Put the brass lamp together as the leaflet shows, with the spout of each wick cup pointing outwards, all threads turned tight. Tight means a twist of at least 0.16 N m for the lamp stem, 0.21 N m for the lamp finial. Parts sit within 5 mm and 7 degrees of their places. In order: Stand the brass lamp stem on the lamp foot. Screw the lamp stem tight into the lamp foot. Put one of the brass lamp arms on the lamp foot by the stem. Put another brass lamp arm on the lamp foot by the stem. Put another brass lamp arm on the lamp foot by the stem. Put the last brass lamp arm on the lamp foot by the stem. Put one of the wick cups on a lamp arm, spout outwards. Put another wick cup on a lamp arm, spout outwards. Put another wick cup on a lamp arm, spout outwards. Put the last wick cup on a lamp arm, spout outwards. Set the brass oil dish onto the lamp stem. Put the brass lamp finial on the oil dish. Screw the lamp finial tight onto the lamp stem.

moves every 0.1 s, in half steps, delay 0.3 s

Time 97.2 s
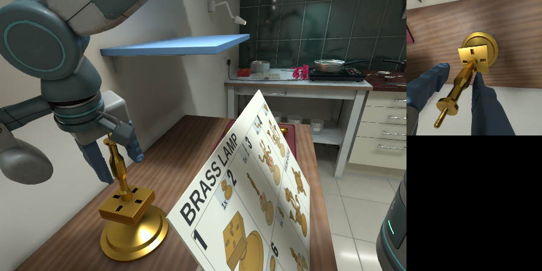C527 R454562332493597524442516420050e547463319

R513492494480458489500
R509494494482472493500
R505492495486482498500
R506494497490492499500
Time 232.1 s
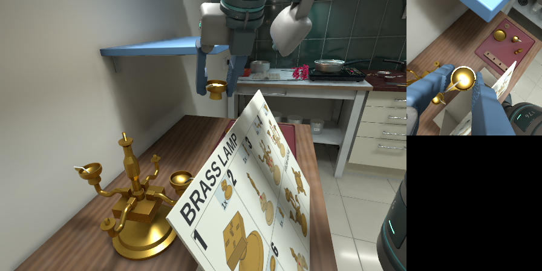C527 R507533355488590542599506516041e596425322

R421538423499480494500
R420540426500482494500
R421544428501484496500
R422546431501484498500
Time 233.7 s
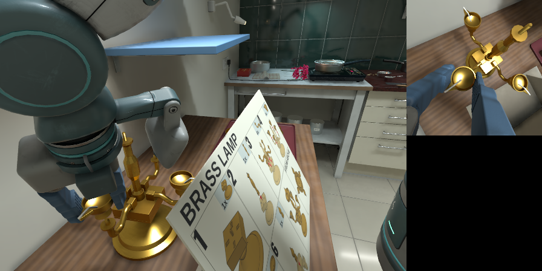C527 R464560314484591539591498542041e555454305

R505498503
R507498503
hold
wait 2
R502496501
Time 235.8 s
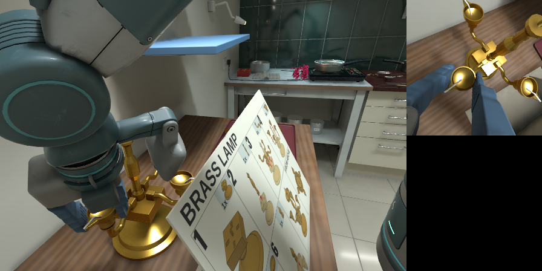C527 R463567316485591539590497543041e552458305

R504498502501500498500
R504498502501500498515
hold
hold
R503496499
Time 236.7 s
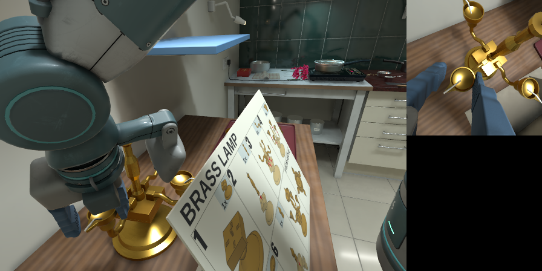C527 R463567316486591539590496543056e552458305

R506494501
R509486500
R512474499
R516456499
R523440503499502502500
R540430518499504502500
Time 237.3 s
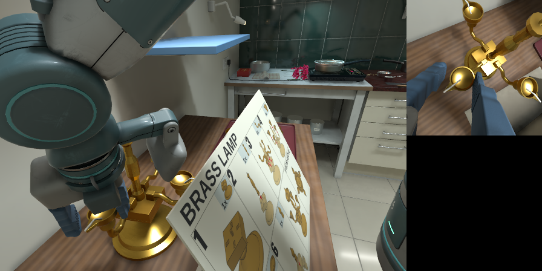C527 R464566316486591539590496543056e553456305

R559428533499508502500
R573430546498510504500
R580432552498512505500
R585438556498514506500
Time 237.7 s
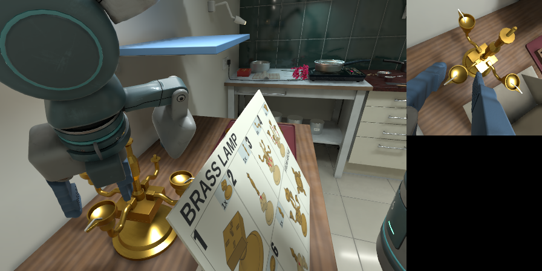C527 R471552319485591539591497540056e562446308

R586442555498516506500
R588446557498518506500
R588448560498518506500
R590452563498520506500
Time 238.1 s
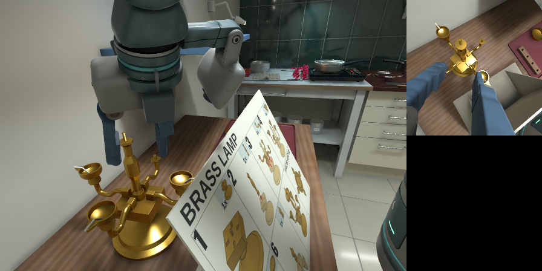C527 R485541328484591539594502533056e579433314

R591458565499524504500
R592468570499526504500
R590478574499528504500
R588488579498530502500
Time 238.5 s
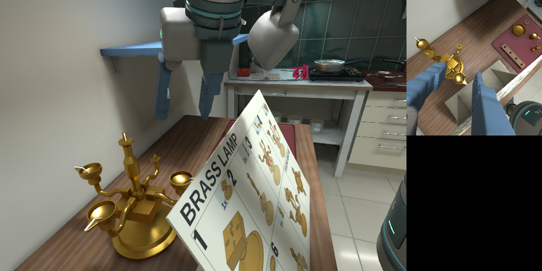C527 R503532340485591539598507521056e597424319

R588498580498534500500
R585506583498536500500
R582512587498536500500
R576520589498538500500
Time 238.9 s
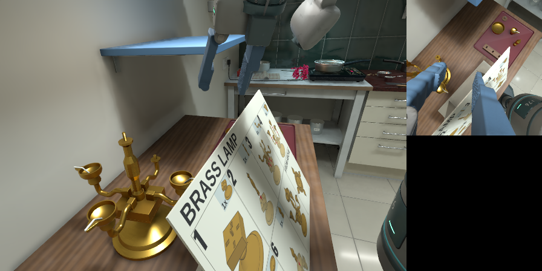C527 R523528358491591540599510498056e609421323

R569526591500538500500
R562536591499538498500
R554544591497538499500
R546554591497536499500
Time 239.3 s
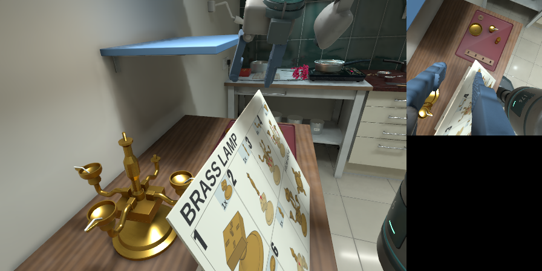C527 R538532375501592539595511472056e612420326

R540560592496532497500
R536566588498530497500
R531570587498528497500
R528572585498526497500
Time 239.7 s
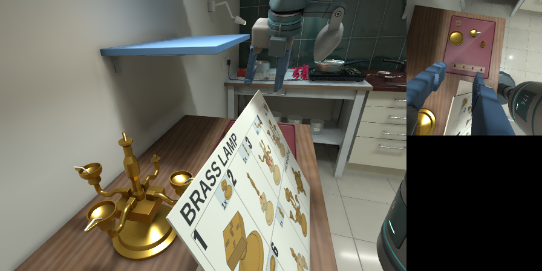C527 R547541391510593536587509452056e605423335

R525574584498526497500
R521576584497526497500
R518578584499524496500
R516578583500522497500
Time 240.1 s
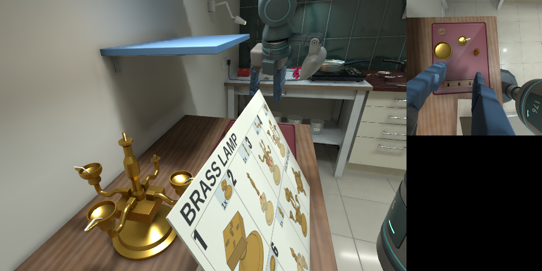C527 R553556409519594530576505435056e593430350

R513578580500522497500
R510572574500520497500
R508566567501518496500
R506552552502514497500
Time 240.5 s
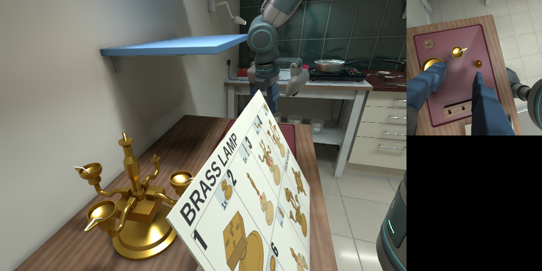C527 R556572426526594524564502423056e584443367

R504538537502510497500
R501520520
R501508510501502498500
R499500502
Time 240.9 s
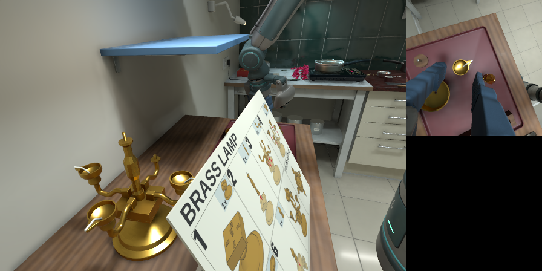C527 R557584439531593520554500416056e580454378

hold
R499498497502500501500
R501498498
hold
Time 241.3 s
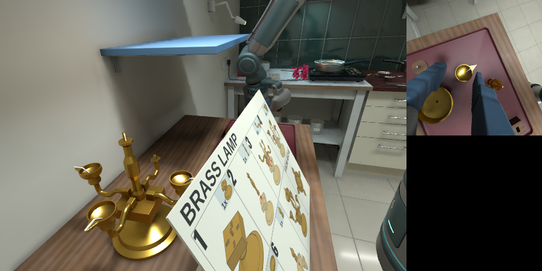C527 R557586441533593519553499415056e579456380

hold
hold
R499498494
hold
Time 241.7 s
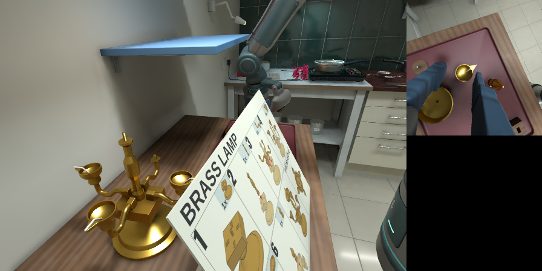C527 R557586441532593520553500415056e579456380

R499498494
hold
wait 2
R503504499500502500500
R506512501
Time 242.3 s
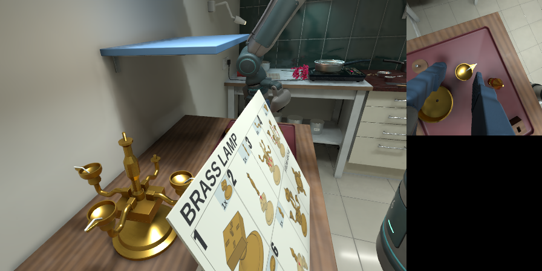C527 R557586440532593520553500415056e579456380

R510528504500502500500
R510538504500502500500
R510540503
R508534502
R505524503
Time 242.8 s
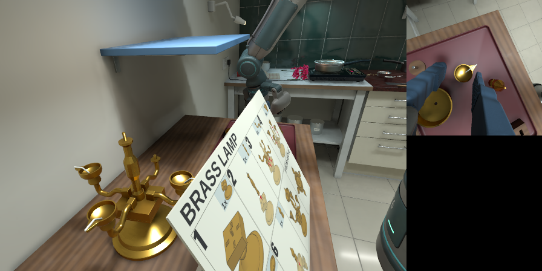C527 R558591441533593519552500414056e578460382

R502518504
R501508503
R500502500
hold
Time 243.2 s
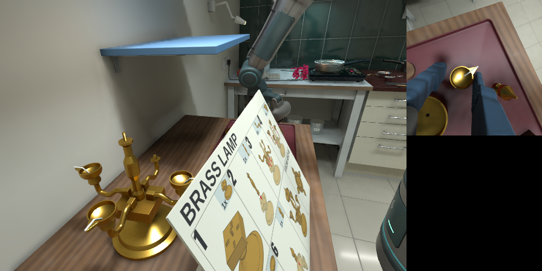C527 R559598442533593519551499414056e576464385

hold
R501498498500500500460
R501498498500500500460
R501498498500502500460
R500496496502500501460
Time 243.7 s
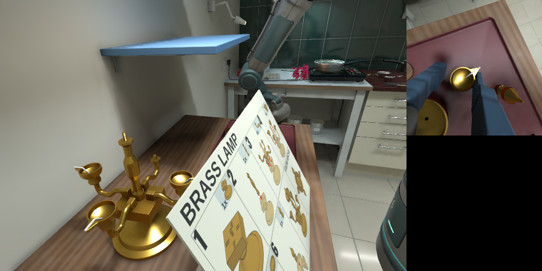C527 R559599443533593519551500414056e576464385

R500496496502500501490
R500496496500500500490
R501498498500500500490
hold
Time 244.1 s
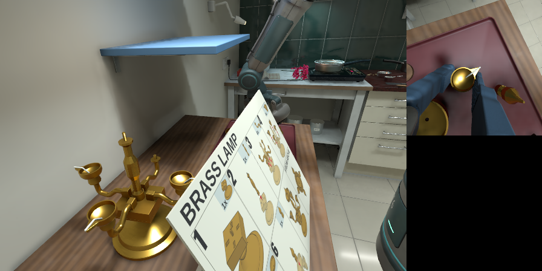C527 R559599443532593519551500414041e576464385

R501496498
hold
hold
hold
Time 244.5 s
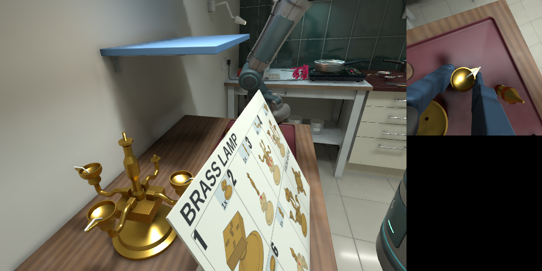C527 R559599443532593519551500414041e576464385

hold
R501490498
R500478496
R498456485499494502500
R492436470501488503500
R485420451500480504500
R482412436500472504500
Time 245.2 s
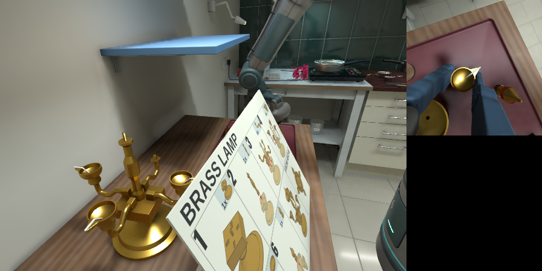C527 R559596443532593519551500414041e578461383

R479408426499468504500
R475408425501468506500
R473408425500468503500
R473408425500468503500
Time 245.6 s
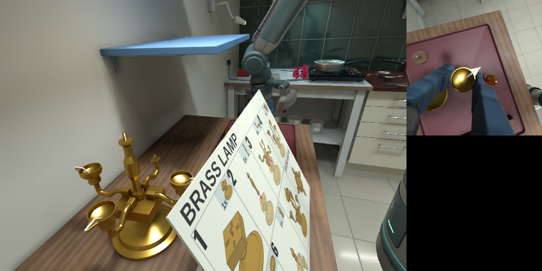C527 R556580432526594524565502424041e583445370

R470408425501468504500
R470408424503468503500
R468408425502466503500
R467410426504466502500
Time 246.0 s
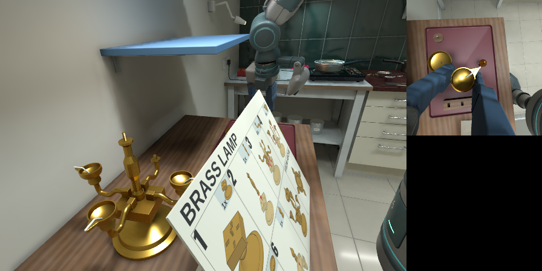C527 R551562417516594530581505441041e592432352

R465412426505464504500
R462416421504462503500
R455424417503462501500
R446438415503460501500
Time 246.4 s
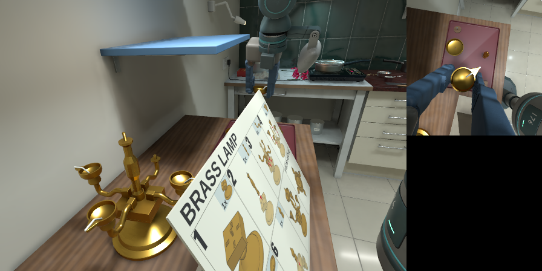C527 R544544402506593536592509462041e604423337

R432460416502458499500
R423480417502458498500
R411504425500462496500
R404522435498466496500
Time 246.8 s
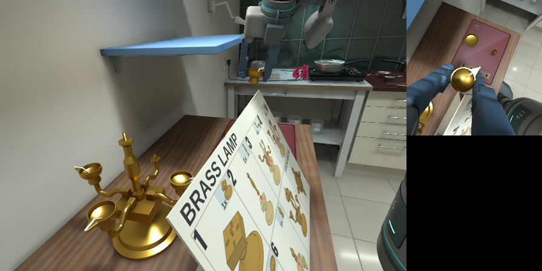C527 R532529383493592539599510493041e612420328

R400538448496470496500
R400548456496474498500
R400556465498478498500
R402560470498480498500
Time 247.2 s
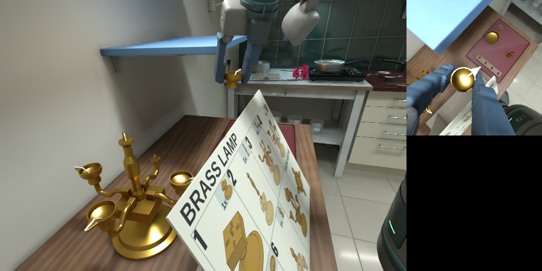C527 R516532371488592537599507515041e600423328

R402566479496480499500
R405568484496482499500
R413566491496484501500
R424558494496486501500
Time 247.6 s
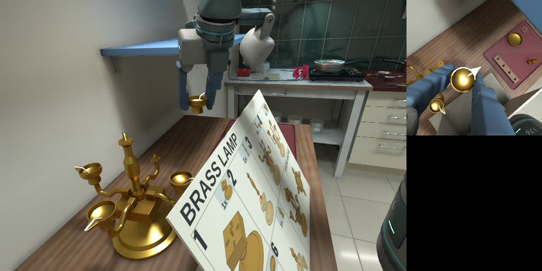C527 R493545364485593533595504532041e581432329

R441546499496488500500
R457532500497492501500
R476518500499494502500
R489508500
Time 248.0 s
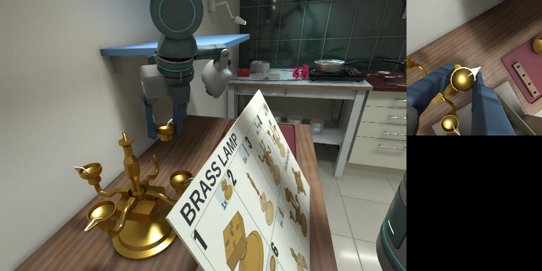C527 R477557362484594529591503541041e566443331

hold
hold
R502498501
hold
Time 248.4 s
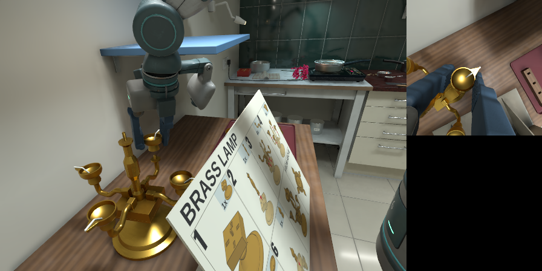C527 R473560362483594528590504543041e562446331

hold
hold
R505496503
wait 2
R504496502
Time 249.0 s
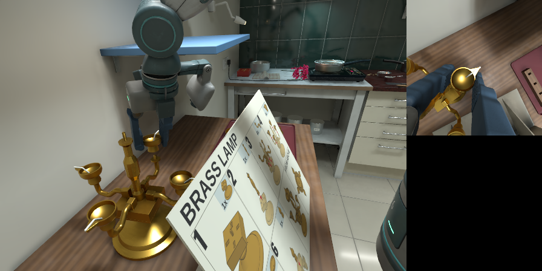C527 R473561362483594528590504543041e562446331

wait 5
R500502504
R501506507502500501500
R501512507
R502516505
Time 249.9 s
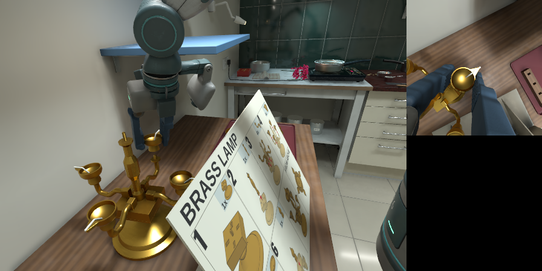C527 R473560363483594528590504543041e562446332

R501516503502500501500
R502514501
R503512497
R505512498
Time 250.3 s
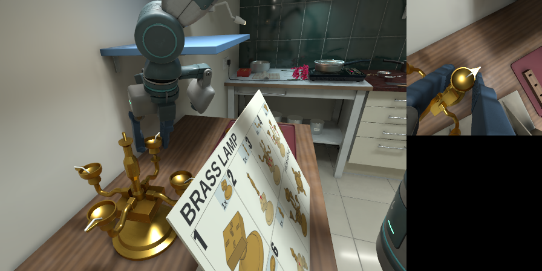C527 R473564364482594529590504543041e561448332

R505508498
R503504497
hold
R503498499
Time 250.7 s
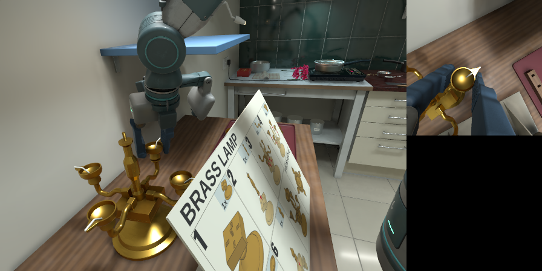C527 R473567364482594530590503543041e560449332

hold
hold
R503498499499500502515
hold
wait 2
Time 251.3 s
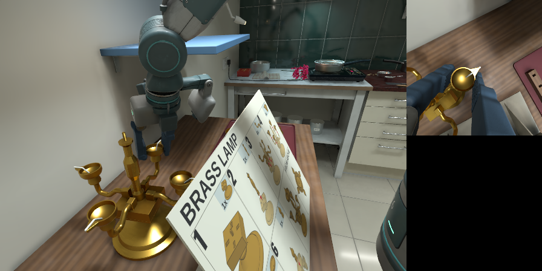C527 R473568363482594530590504543041e559449332

hold
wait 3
R505496503
R507494503
R510486502
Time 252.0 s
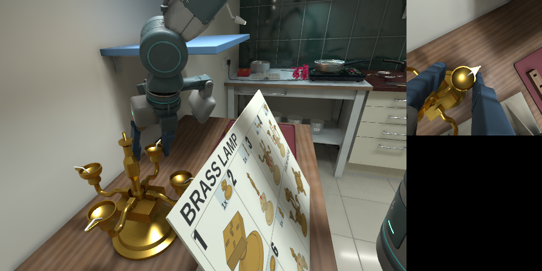C527 R473568363482594529590504543056e559449332

R513474500500500500466
R521454497
R531438495500502500500
R551428495500504504500
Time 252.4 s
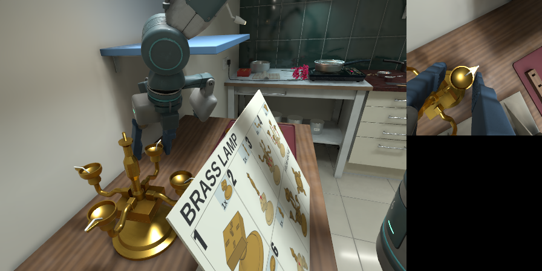C527 R475564363482594529590504543056e561447332

R573428498502506505500
R589428506501508507500
R594430514501508507500
R597434526500508506500
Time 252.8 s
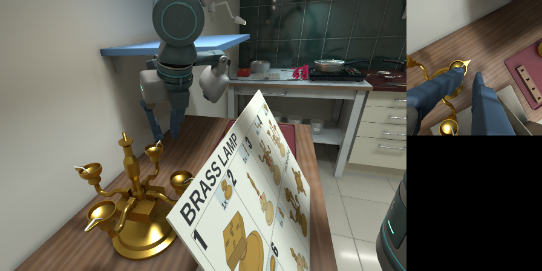C527 R484552362480593530591506541022e573437330

R599438533499510508500
R596442541497512509500
R594446548495516509500
R588456562495522509500
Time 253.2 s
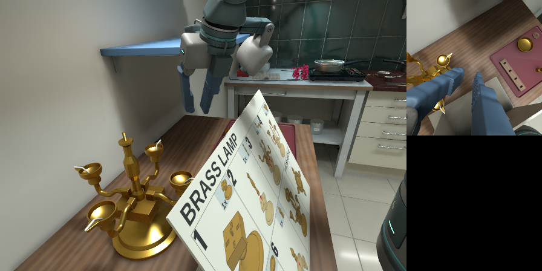C527 R505538368475592532593513535022e595425329

R580470574494526509500
R566494587490530508500
R553516595487534506500
R544544592484536503500
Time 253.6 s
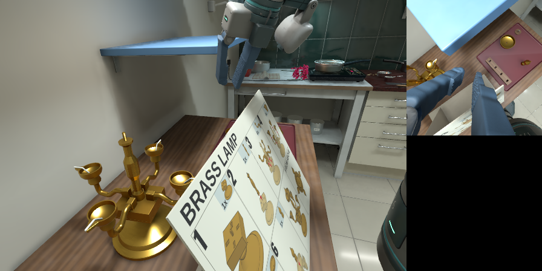C527 R521531378473591532595520522022e612420328

R538562587484534500500
R533578579484532497500
R529586573483530496500
R525588571485528496500
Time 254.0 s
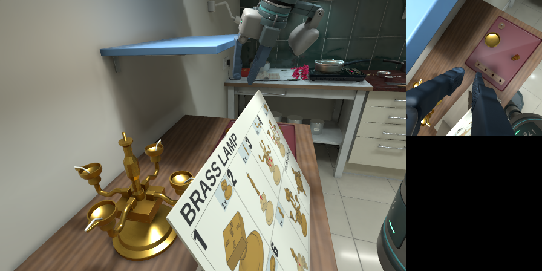C527 R530538397478594527597524497022e608422336

R522590569487526497500
R520590569486524495500
R516590568486524496500
R511588570486524496500
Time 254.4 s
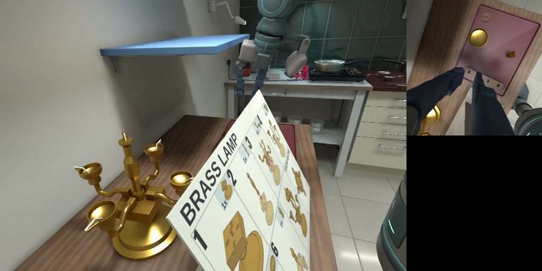C527 R535556412485597519595520475022e597430352

R510586569485524495500
R507580567487522495500
R506572557488520495500
R503554544492516498500
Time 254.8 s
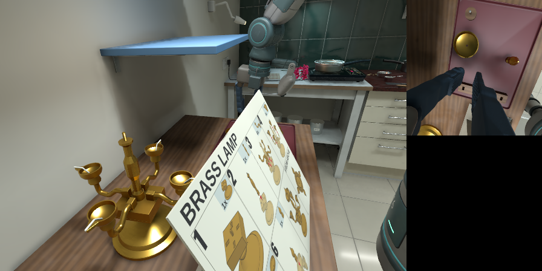C527 R538577429492599509588511455022e587443370

R502536531495512499500
R502518518497506499500
R500508507499504498500
R500502500
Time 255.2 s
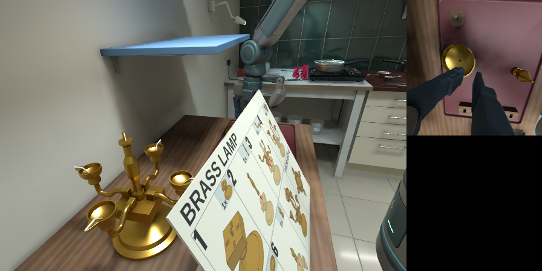C527 R538588438495600503583506445022e583455382

hold
hold
hold
hold
